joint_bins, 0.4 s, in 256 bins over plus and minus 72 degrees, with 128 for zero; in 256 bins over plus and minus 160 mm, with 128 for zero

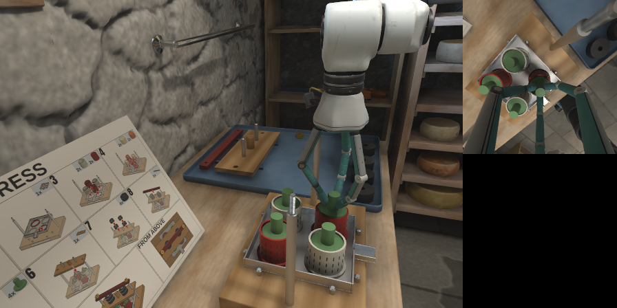R joints 91 38 -100 132 83 -83 -98, 421 -57 119, -1 0 -100, -97 -22 1, 16, tips 0 -14 198, 14 8 199, -12 7 199. Torso joints 381. Base. Camera 432 450 453, 31 -85 -43, -95 -31 -6

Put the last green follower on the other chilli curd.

128 127 128 127 127 128 128 2 128 127 129 128 128 128 129 128 127 128 128 128 128
